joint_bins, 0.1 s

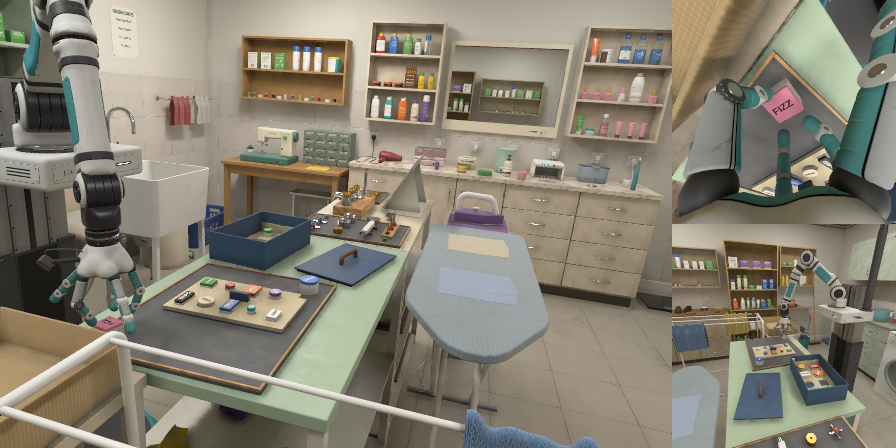R joints 32 40 121 0 19 -111, 423 -225 65, 0 0 -100, 18 98 0, 54, tips 0 -35 147, 113 -37 129, 20 28 147, -21 28 147, -113 -36 129. Torso joints 835. Base. Camera 1086 -906 519, -27 92 -27, 95 30 7

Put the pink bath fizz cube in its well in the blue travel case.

128 131 127 128 126 128 90 128 128 128 128 128 128 128 128 128 128 128 128 128 128 128 128 128 128 128
